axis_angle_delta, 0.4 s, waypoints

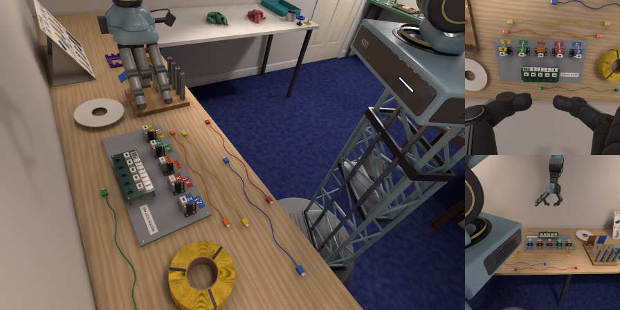R 754 -15 398, 0 0 -100, -43 90 0, 31, tips 0 -28 158, 30 125 157, 0 26 160, -30 125 157. Base. Camera 601 589 762, -14 -68 -72, -99 7 12

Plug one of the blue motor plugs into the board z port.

position: 0.0 0.0 -10.3; gripper: 3.1; thumb: 0.0 0.0 0.0; index: 0.0 0.0 0.0; middle: 0.0 0.0 -0.1; ring: 0.0 0.0 0.0
base: 0.0 0.0 0.0
